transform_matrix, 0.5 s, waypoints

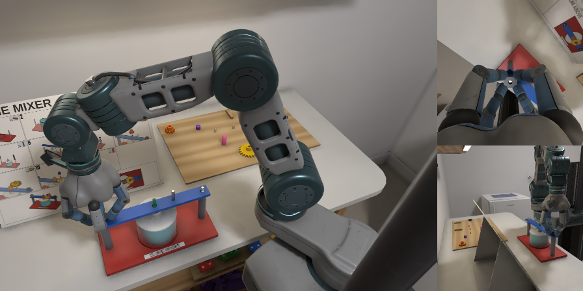R 340 452 137, 0 0 -100, -5 -100 0, 22, tips 0 -21 157, 21 0 156, 0 21 157, -20 0 157. Base. Camera -136 425 736, 66 -34 -66, -41 -91 6
matrix: 0.999 -0.048 -0.003 0.340 -0.048 -0.999 -0.001 0.452 -0.003 0.001 -1.000 0.137; gripper: 0.022; thumb: 0.000 -0.021 0.157; index: 0.021 0.000 0.156; middle: 0.000 0.021 0.157; ring: -0.020 0.000 0.157
base: 0.000 0.000 0.000

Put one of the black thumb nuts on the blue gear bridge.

matrix: 0.999 -0.048 -0.003 0.339 -0.048 -0.999 -0.001 0.453 -0.003 0.001 -1.000 0.135; gripper: 0.038; thumb: 0.000 -0.028 0.157; index: 0.028 0.000 0.157; middle: 0.000 0.029 0.157; ring: -0.028 0.000 0.157
